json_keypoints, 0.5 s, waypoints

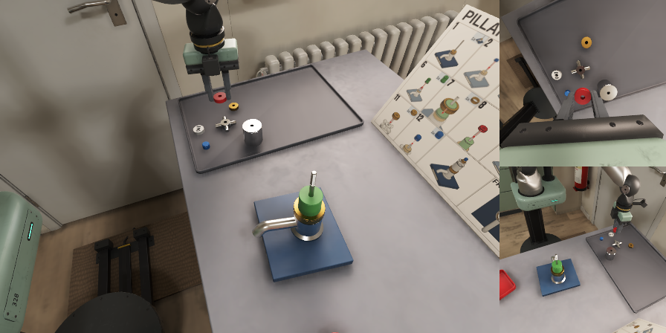R 599 280 133, 0 0 -100, 96 -26 0, 30. Base. Camera 527 -292 530, 13 63 -76, 95 -31 -9
{"arm": {"points": [598.6, 280.0, 253.2, 574.4, 286.5, 133.1, 622.8, 273.2, 133.2]}, "base": [0.0, 0.0, 0.000]}

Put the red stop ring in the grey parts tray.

{"arm": {"points": [576.8, 377.5, 199.3, 567.6, 380.5, 79.2, 587.0, 375.4, 79.3]}, "base": [0.0, 0.4, 0.000]}
